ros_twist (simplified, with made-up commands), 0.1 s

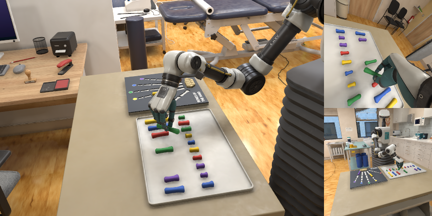R 555 -252 862, -3 8 -100, 92 40 0, 1, tips 15 35 124, 16 57 125, 7 45 63, -10 42 56, -22 41 51. Base. Camera 957 502 1458, -39 -76 -52, -87 48 -6

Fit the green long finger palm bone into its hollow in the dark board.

twist: {linear: {x: -0.103, y: -0.153, z: 0.007}, angular: {x: -0.04, y: -0.07, z: -1.10}}
gripper: {position: 0.000}
thumb: {thumb_x: 0.000, thumb_y: 0.000, thumb_z: 0.000}
index: {index_x: 0.000, index_y: 0.000, index_z: 0.000}
middle: {middle_x: 0.000, middle_y: 0.000, middle_z: 0.000}
ring: {ring_x: 0.000, ring_y: 0.000, ring_z: 0.000}
little: {little_x: 0.000, little_y: 0.000, little_z: 0.000}
cmd_vel: {linear: {x: 0.000, y: 0.000}, angular: {z: 0.00}}
